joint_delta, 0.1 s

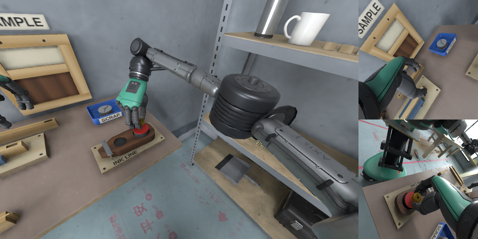R joints 108 0 -85 34 122 -109 -110, 572 4 88, 0 0 -100, -88 48 0, 23, tips 14 27 124, 24 65 125, 6 64 126, -10 43 56, -22 42 51. L joints 99 72 -65 111 72 -78 37, 573 301 157, 0 0 -100, -100 1 0, 60, tips 15 -9 124, 23 -84 126, 6 -84 125, -10 -40 66, -21 -39 59. Torso joints 130. Base. Camera 214 -23 392, 73 -23 -64, -24 -97 7

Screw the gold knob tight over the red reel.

R496502500503498503499485t502517496i498491497m500493498r500500500l500500500 L500500500500500500500501t500500500i500500500m500500500r500500499l500500499 B500500500
